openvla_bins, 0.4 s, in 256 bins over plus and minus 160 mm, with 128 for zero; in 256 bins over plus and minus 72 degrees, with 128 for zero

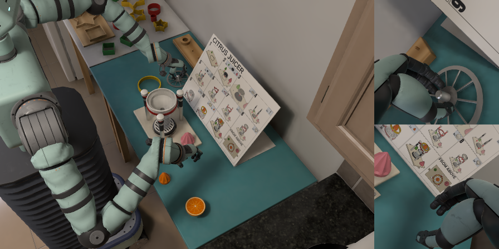R 2 124 1233, 1 58 81, 82 -46 33, 37, tips 13 14 105, 18 64 105, 4 64 105. L -40 -212 1618, 1 59 81, -88 39 -27, 24, tips 13 -21 104, 18 -58 105, 3 -58 105. Base. Camera 1999, -1 -59 -81

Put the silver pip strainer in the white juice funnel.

128 128 128 128 128 128 117 128 128 128 128 128 128 128 128 128 128 128 128 128 128 128 43 128 125 128 128 134 128 128 132 128 128 128 128
